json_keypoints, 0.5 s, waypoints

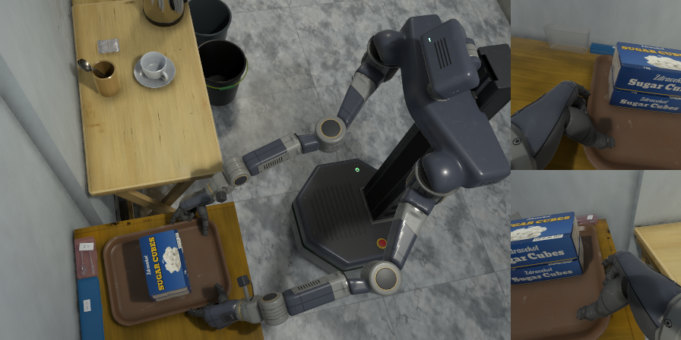R 755 141 54, 24 62 -75, 94 -35 0, 63, tips 19 -4 125, 10 104 123, 6 44 73, -10 41 65, -22 39 59. L 746 357 54, 28 -60 -75, -91 -42 -1, 60, tips 19 2 125, 10 -103 124, 6 -44 70, -10 -41 62, -21 -40 56. Camera 787 602 1487, -17 -39 -90, -97 22 9
{"right": {"points": [726.8, 66.0, 143.3, 716.5, 155.3, 53.6, 794.0, 126.0, 53.8], "thumb": [18.7, -3.7, 124.7], "index": [10.3, 104.5, 122.7], "middle": [6.1, 43.7, 73.0], "ring": [-9.5, 40.6, 64.8], "little": [-21.6, 39.5, 58.6]}, "left": {"points": [711.9, 429.3, 143.5, 709.6, 340.4, 53.6, 782.0, 373.7, 54.2], "thumb": [19.4, 1.6, 125.2], "index": [10.5, -102.6, 123.5], "middle": [6.5, -43.7, 69.9], "ring": [-10.1, -40.9, 62.3], "little": [-21.1, -39.9, 56.4]}}

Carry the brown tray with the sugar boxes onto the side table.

{"right": {"points": [738.5, 46.5, 158.7, 713.1, 135.4, 69.4, 799.8, 105.8, 62.5], "thumb": [14.7, -12.7, 122.7], "index": [17.0, 105.1, 123.7], "middle": [6.1, 43.7, 74.0], "ring": [-9.5, 40.6, 66.3], "little": [-21.5, 39.5, 58.9]}, "left": {"points": [723.8, 450.5, 156.8, 703.3, 358.9, 68.5, 789.7, 395.2, 60.9], "thumb": [14.2, 13.9, 122.6], "index": [16.0, -106.5, 123.3], "middle": [6.5, -43.8, 74.4], "ring": [-9.8, -40.9, 65.4], "little": [-21.1, -39.8, 58.0]}}
